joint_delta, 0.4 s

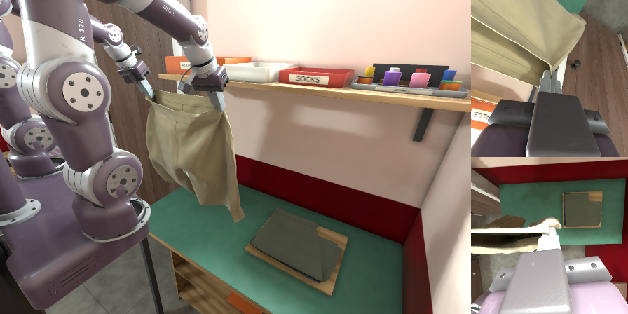R joints -3 -7 5 114 -1 40 -5, 434 -172 559, 48 2 -88, 13 -99 5, 2. L joints -2 -7 5 114 1 39 -165, 436 176 561, 49 -3 -87, -20 97 -14, 2. Torso joints 881. Base. Camera -111 -598 717, 75 50 -43, 56 -83 1

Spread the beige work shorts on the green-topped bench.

R497438499549496497506498 L499440500548497496504501 B501500500
